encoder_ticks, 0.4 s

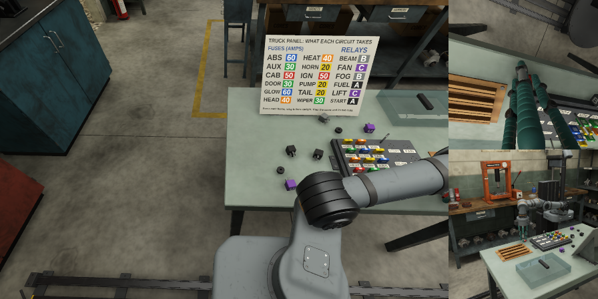R joints 18 61 70 17 -37 114 3, 303 -553 16, 0 0 -100, -87 50 0, 35. Torso joints 623. Base. Head 2 54. Camera 13 171 648, 59 2 -81, 3 -100 0
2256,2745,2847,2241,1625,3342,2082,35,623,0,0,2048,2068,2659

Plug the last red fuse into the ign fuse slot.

2265,2735,2807,2265,1633,3358,2031,32,623,0,0,2048,2066,2658
